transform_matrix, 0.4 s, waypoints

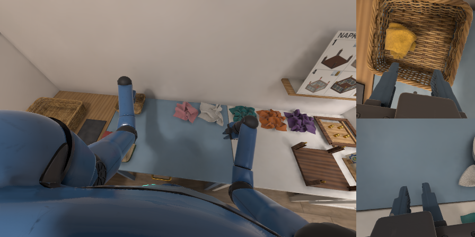R 536 -180 861, 11 22 -97, 93 32 18, 22. L 612 525 911, 19 29 -94, 16 -95 -26, 54. Base. Camera 100 18 1610, 54 15 -83, 27 -96 0
right matrix: -0.346 0.932 0.108 0.536 0.922 0.316 0.223 -0.180 0.174 0.177 -0.969 0.861; gripper: 0.022
left matrix: 0.968 0.164 0.192 0.612 0.103 -0.951 0.292 0.525 0.230 -0.263 -0.937 0.911; gripper: 0.054
base: 0.000 0.000 0.000

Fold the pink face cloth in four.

right matrix: -0.348 0.931 0.111 0.536 0.923 0.319 0.215 -0.179 0.164 0.177 -0.970 0.862
left matrix: 0.971 0.097 0.218 0.642 0.033 -0.960 0.280 0.492 0.236 -0.264 -0.935 0.911
base: 0.003 -0.014 0.069
